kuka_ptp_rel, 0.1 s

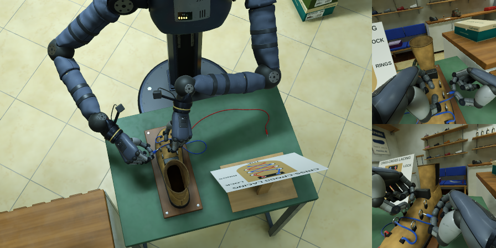R joints 8 52 -25 101 111 -24 -15, 525 -197 72, 14 79 -60, 94 9 34, 0, tips 17 36 107, 19 52 108, 7 44 67, -10 41 60, -21 40 54. L joints 51 6 -74 102 7 -81 100, 510 -148 108, 18 -47 -86, -98 -16 -12, 5, tips 17 -33 107, 18 -62 108, 7 -44 74, -10 -40 66, -21 -39 59. Torso joints 703. Base. Camera 1085 -153 1589, -40 5 -92, 14 99 -1

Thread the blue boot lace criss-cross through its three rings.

R: PTP_REL {A1 0.69, A2 0.99, A3 -1.44, A4 0.84, A5 -1.99, A6 1.72, A7 1.92}
L: PTP_REL {A1 -0.09, A2 0.29, A3 -0.35, A4 0.13, A5 -0.58, A6 0.70, A7 -0.10}
